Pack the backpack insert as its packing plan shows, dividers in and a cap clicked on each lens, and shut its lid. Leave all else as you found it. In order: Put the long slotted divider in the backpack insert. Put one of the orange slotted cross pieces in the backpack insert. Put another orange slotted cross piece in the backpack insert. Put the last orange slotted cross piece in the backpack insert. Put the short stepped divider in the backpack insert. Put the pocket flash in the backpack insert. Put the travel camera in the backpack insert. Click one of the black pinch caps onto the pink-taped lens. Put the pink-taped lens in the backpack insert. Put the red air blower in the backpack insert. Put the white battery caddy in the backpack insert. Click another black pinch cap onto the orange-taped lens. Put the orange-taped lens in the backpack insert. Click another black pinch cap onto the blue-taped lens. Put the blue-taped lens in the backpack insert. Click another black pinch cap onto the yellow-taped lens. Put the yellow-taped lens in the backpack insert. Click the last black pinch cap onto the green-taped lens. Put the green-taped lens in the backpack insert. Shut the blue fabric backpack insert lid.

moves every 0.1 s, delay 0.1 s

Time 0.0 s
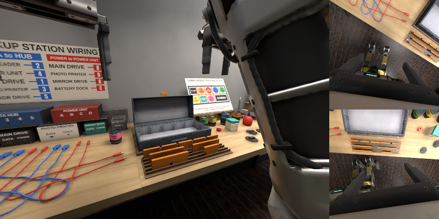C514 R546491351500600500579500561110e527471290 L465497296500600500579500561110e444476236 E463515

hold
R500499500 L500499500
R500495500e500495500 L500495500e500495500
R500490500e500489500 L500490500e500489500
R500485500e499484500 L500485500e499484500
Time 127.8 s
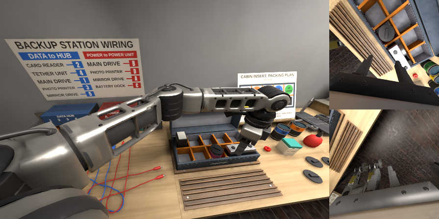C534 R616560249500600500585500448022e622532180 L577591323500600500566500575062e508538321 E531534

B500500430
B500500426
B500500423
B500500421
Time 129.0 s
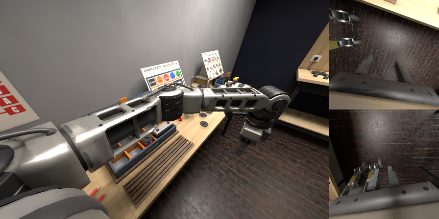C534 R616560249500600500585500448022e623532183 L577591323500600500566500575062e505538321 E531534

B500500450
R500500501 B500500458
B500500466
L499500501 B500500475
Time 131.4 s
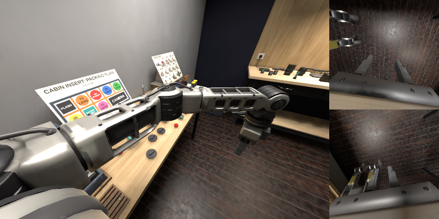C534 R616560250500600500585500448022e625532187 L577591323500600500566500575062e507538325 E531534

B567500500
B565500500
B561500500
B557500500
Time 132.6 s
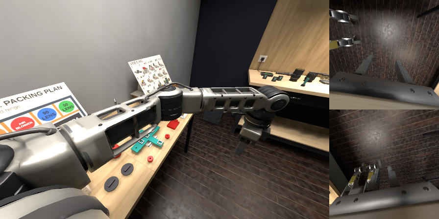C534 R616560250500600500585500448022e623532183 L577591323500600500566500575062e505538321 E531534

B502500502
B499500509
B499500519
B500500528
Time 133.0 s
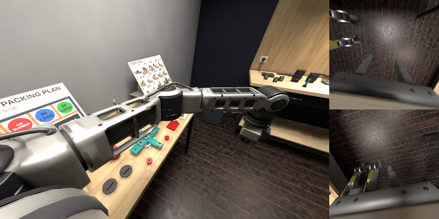C533 R616560250500600500585500448022e623532183 L577591323500600500566500575062e505538321 E531534

L499500501 B501500537
R500500501 B501500545
L499500501 B500500553
B500500559
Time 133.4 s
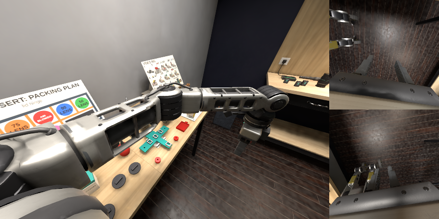C534 R616560250500600500585500448022e624532186 L577591323500600500566500575062e502538321 E531534

R499500501 B500500565
B500500570
B500500574
B500500577
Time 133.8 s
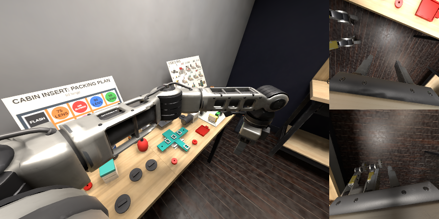C534 R616560250500600500585500448022e625532187 L577591324500600500566500575062e502538322 E531534

B500500579
B500500580
B500500580
B500500579
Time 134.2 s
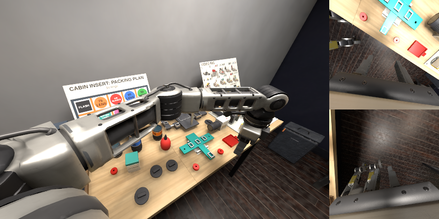C534 R616560250500600500585500448022e623532184 L577591324500600500566500575062e505538321 E531534

B500500576
B500500572
L500500500 B500500567
B500500562
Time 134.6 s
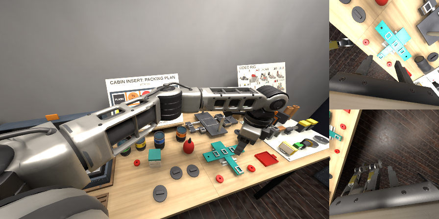C534 R616560250500600500585500448022e624532187 L577591324500600500566500575062e502538322 E531534

B500500556
B500500549
R501500499 B500500540
B500500532
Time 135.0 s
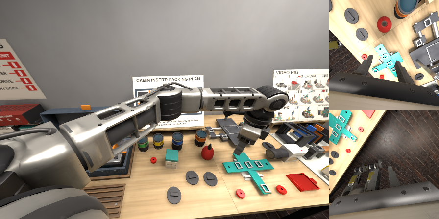C534 R616560250500600500585500448022e624532185 L577591324500600500566500575062e503538321 E531534

L501500499 B500500523
R500500499 B500500514
L501500499
R500500499
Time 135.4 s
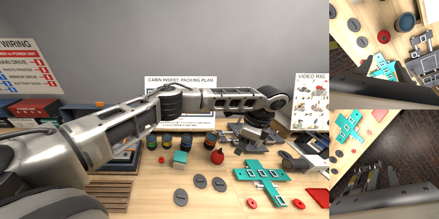C534 R616560250500600500585500448022e623532183 L577591323500600500566500575062e505538321 E531534

hold
hold
L500500500500500500509
L498501501500503500500
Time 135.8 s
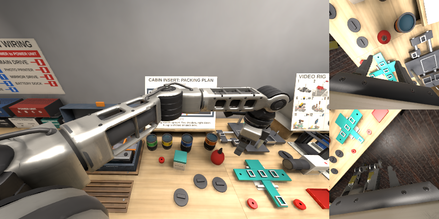C534 R616560250500600500585500448022e623532183 L577591323500600500566500575062e505538321 E531534

L495502502500506500500
L492504504500509500500
L490505506500513500500
L489505506500515500500
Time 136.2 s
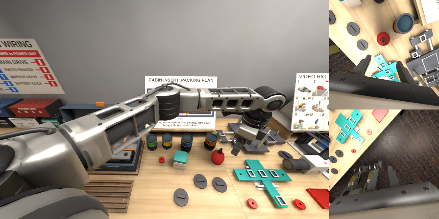C534 R616560250500600500585500448022e623532183 L575592324500600500572500570071e503539323 E531534

L488505506500515500500
L488505506500516500500
L488505506500516500500
L489505506500514500500
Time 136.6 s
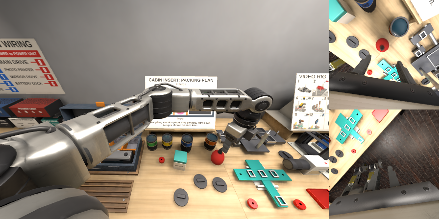C534 R616560250500600500585500448022e623532183 L569594327500600500588500548071e496541327 E531534

L491506505500512500500
L494507503500508501500
L496508502500504501500
L498505501500502500500
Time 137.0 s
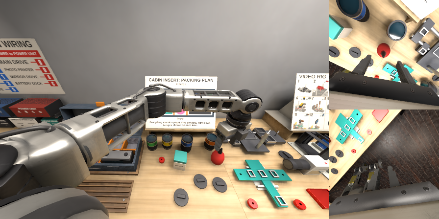C534 R616560250500600500585500448022e623532183 L566597329500600500594500534071e494542328 E531534

L500502501
hold
hold
hold
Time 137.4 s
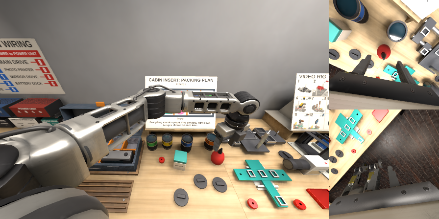C534 R616560250500600500585500448022e623532183 L566598329500600500595500533071e494542328 E531534

L499507500
L499516501
L499521501e500507499
L500522501
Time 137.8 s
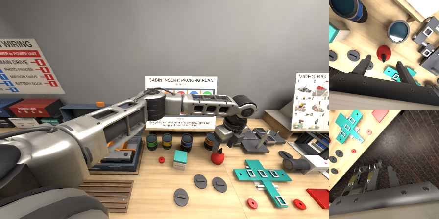C534 R616560250500600500585500448022e623532183 L565604330500600500594500533071e493545328 E531534

L500519500
L500518499
L500515500
L500511500
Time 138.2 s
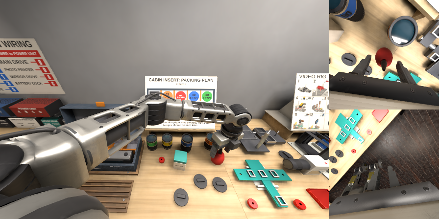C534 R616560250500600500585500448022e623532183 L565611330500600500594500533071e494548327 E531534

L500506500
hold
hold
L500500500500500500460
L500500500500500500460
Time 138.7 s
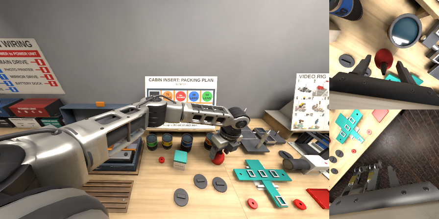C534 R616560250500600500585500448022e623532183 L565613330500600500594500533071e494549327 E531534

L500500500500500500460
L500500500500500500490
L500500500500500500490
L500500500500500500490
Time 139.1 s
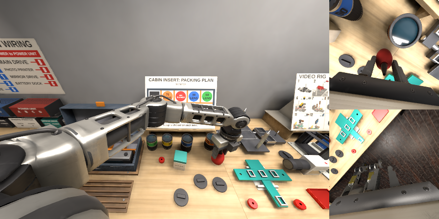C534 R616560250500600500585500448022e623532183 L565613330500600500594500533045e494549327 E531534

L500499500500500500490
L500499500500500500490
hold
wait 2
L500490500
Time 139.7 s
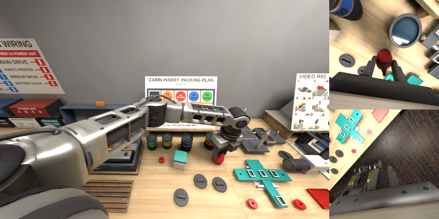C534 R616560250500600500585500448022e623532183 L565613330500600500595500533042e494549327 E531534

L500477500
L500464500
L499455500e499476505
L497450500e499474505
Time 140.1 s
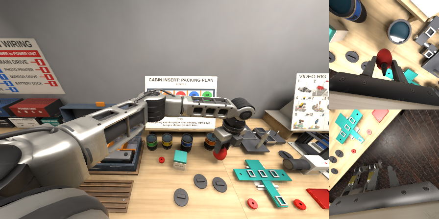C534 R616560250500600500585500448022e623532183 L565602330500600500594500533042e493545328 E531534

L492451501e494475506
L477463503e478481512
L461477504
L451492506
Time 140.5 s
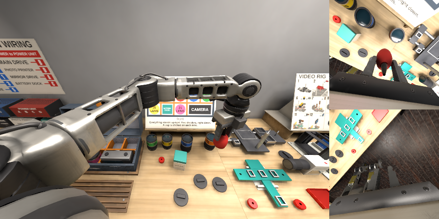C534 R616560250500600500585500448022e623532183 L558583331500600501595500533042e488535332 E531534

L448501506
L447506506
L446506506
L446506506
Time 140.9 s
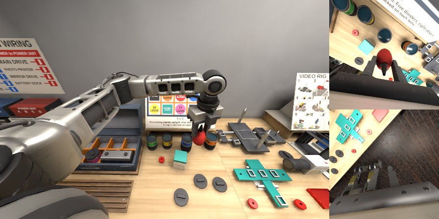C534 R616560250500600500585500448022e623532183 L533583333500600500594500533042e461536338 E531534

L447507506e447500498
L447507506
L447505506
L447505506
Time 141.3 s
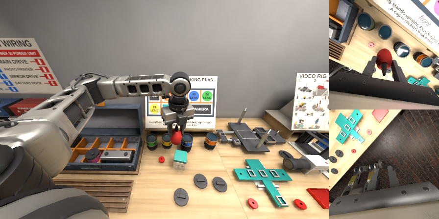C534 R616559250500600500585500448022e623532183 L509585336500600500595500533042e437536336 E531534

L447506506
L447506506
L447505506
L447505506
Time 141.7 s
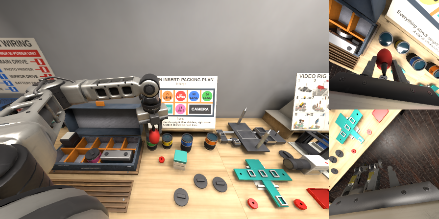C534 R616559250500600500585500448022e623532183 L489587338500600500595500533042e420537328 E531534

L447505506
L448505506
L448504506
L448504506
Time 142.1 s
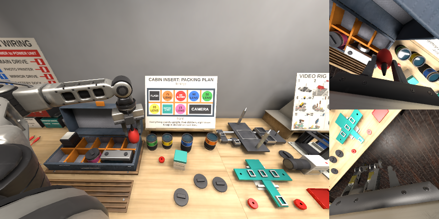C534 R616559250500600500585500448022e623532183 L463590341500600500595500533042e398534309 E531534

L447505506
L447505507
L448505507
L450505506
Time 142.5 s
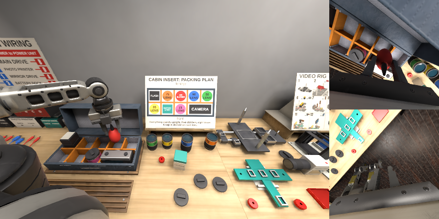C534 R616559250500600500585500448022e623532183 L439592344500600500595500533042e389529293 E531534

L455505505e491498477
L468506503e495500485
L482508502
L492506501
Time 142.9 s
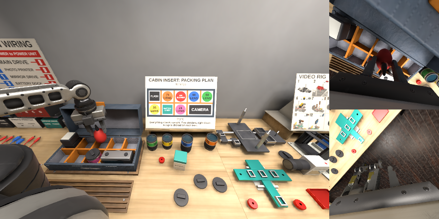C534 R616560250500600500585500448022e623532183 L425595346500600500594500533042e386529286 E531534

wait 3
L500500500
hold
hold
L500505499
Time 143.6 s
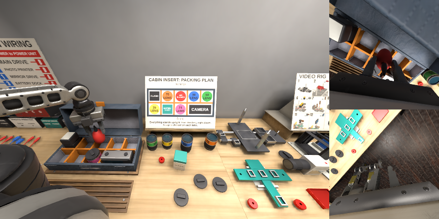C534 R616560250500600500585500448022e623532183 L424596346500600500595500533042e386528286 E531534

L500511499
L500514500
L500515500
L500516500
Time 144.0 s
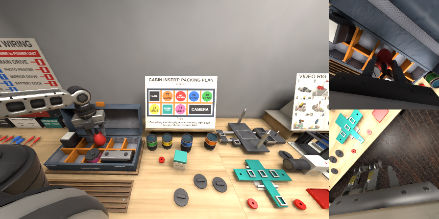C534 R616560250500600500585500448022e623532183 L424601345500600500594500533042e386528286 E531534

L500518500
L500517500
L500514500
L500510500
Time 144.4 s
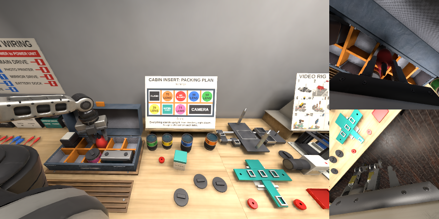C534 R616560250500600500585500448022e623532183 L424609345500600500594500533042e387529289 E531534

L500507500
hold
hold
hold
